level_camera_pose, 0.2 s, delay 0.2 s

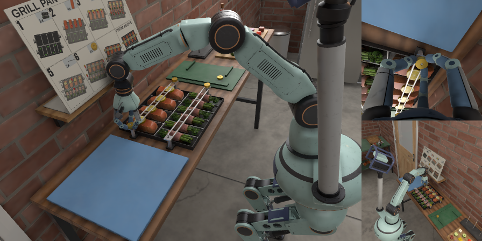R -255 626 794, -8 100 4, -80 -9 59, 23, tips 0 -20 146, 19 7 146, -12 14 146. Base. Camera 692, -6 62 78, 100 10 0
R436657448492600504420491559023t500500500i500500500m500500500 B500500500

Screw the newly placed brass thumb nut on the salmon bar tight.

R436656448491600505420490560041t500493500i507505500m487501500
